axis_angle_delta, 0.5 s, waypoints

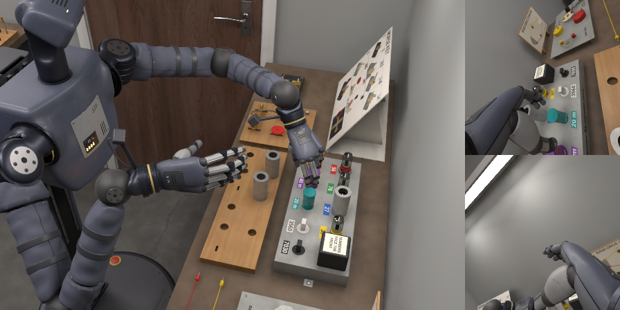R 498 -91 386, 33 93 -14, 92 -28 29, 96, tips 15 -12 123, 21 106 124, 4 106 125, -13 107 122, -28 104 102. L 636 185 112, 15 11 -98, -65 76 -1, 65, tips 15 -7 124, 24 -87 126, 6 -87 125, -10 -40 66, -22 -39 59. Base. Camera 789 -815 1072, -25 70 -67, 94 34 0

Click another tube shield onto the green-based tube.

right position: 0.0 0.0 0.0; rotation: -0.25 0.13 -0.96 0.1
left position: -12.2 0.4 -1.4; rotation: 0.36 -0.48 -0.80 19.7; gripper: 6.6; thumb: 0.0 0.1 0.0; index: 0.0 0.0 0.0; middle: 0.0 0.0 0.0; ring: 0.0 0.0 0.1; little: 0.0 0.0 0.0
base: 0.0 0.0 0.0
